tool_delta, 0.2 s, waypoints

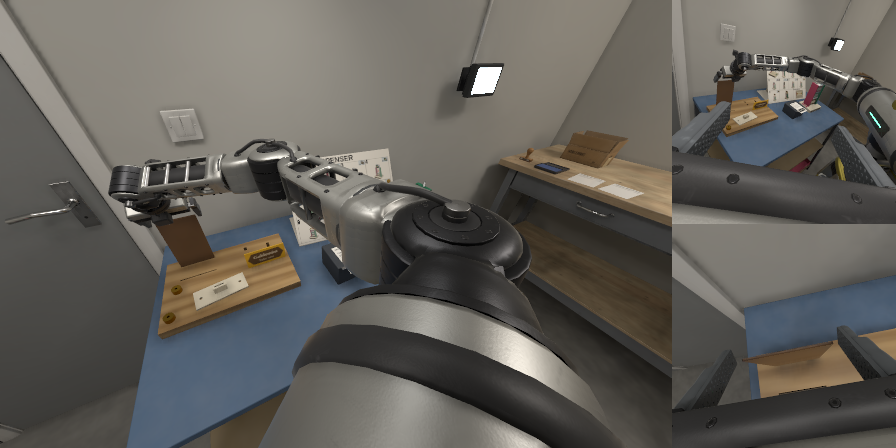R -443 353 502, -30 76 58, 89 1 45, 110. L -406 62 -175, 34 16 93, 94 -7 -33, 110. Base. Head -66 37. Camera 558, 0 60 80, 100 0 0

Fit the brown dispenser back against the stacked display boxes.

R500500500500500500496 L500500500 B500500500 E501500
